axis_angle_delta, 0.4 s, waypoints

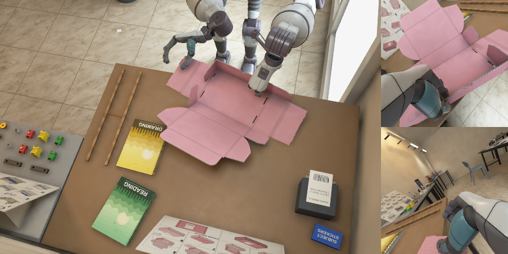R 603 -139 834, 87 -20 -45, -21 -98 3, 59, tips 17 19 153, 30 98 155, 6 99 155. L 652 235 868, -35 5 -93, -90 26 35, 0, tips 23 -42 152, 31 -60 153, 6 -61 152. Base. Camera 1433 285 2087, -39 -20 -90, -28 96 -8

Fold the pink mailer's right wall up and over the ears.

right position: 0.0 0.0 -0.1; rotation: -0.45 0.88 0.14 0.3; gripper: 6.1; thumb: 0.3 -0.1 0.0; index: 0.0 0.0 0.0; middle: 0.0 0.0 0.0
left position: -0.9 0.0 -3.1; rotation: -0.19 -0.98 0.00 5.2; thumb: 0.1 -2.2 -0.8; index: -0.2 1.2 -0.6; middle: 0.1 0.4 -0.2
base: 0.0 0.0 0.0
